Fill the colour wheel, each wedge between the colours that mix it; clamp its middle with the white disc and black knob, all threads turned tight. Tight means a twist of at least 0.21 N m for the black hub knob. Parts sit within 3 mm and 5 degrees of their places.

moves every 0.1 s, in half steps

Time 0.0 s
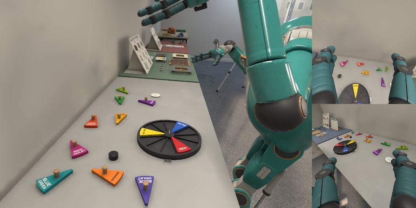C524 R570559529426530440438505579126t500425646i512574647m488574647e673585563 L498496395410531530519466592126t500575645i512426647m488426647e568544346

Lt500499500i500501500m500501500
L495514509497506497500t500491500i500509500m500509500
L486536524490516493500t500488500i500512500m500512500
L476562539485526491500t500489500i500511500m500511500
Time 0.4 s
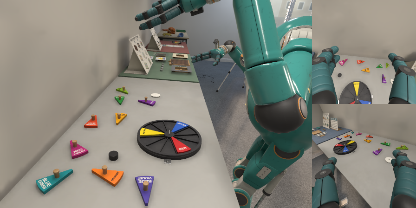C524 R570559529426530440438505579126t500425646i512574647m488574647e673585563 L496502399414536536526470592113t500566646i512436647m488436647e569544346

L468582551480534489500t500491500i500511500m500511500
L464594557475540487500t500493500i500511500m500511500
L463598560473542488500t500494500i500511500m500511500
L464598562474542490500t500494500i500511500m500511500e482504514
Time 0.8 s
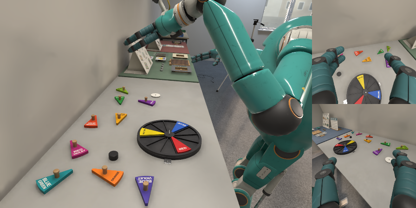C524 R570559529426530440438505579126t500425646i512574647m488574647e673585563 L489523412430551551550484585092t500557646i512448647m488448647e568547347

L462596563473542494500t500494500i500511500m500511500e474502520
L462596563472542497500t500493500i500511500m500511500e469498525
L462598563471542498500t500492500i500512500m500512500e463494530
L462596563471542500500t500491500i500512500m500512500e458500538
